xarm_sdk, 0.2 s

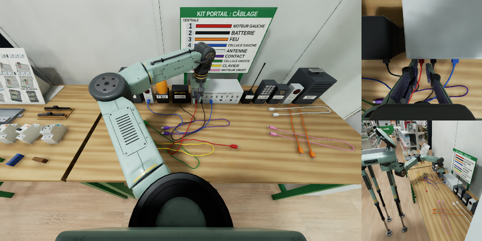R 758 -90 67, 9 0 -100, -1 -100 0, 19. Base. Head 0 50. Camera 233 0 510, 64 0 -77, 0 -100 0
arm.set_servo_cartesian([758.2, -90.1, 67.0, -179.9, -5.1, -0.7])
arm.set_gripper_position(133)
base.move(0.0, 0.0, 0.0)
head.move(0.1, 50.3)

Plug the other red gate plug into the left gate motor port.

arm.set_servo_cartesian([739.1, -97.8, 102.0, -179.9, -5.4, -7.9])
arm.set_gripper_position(127)
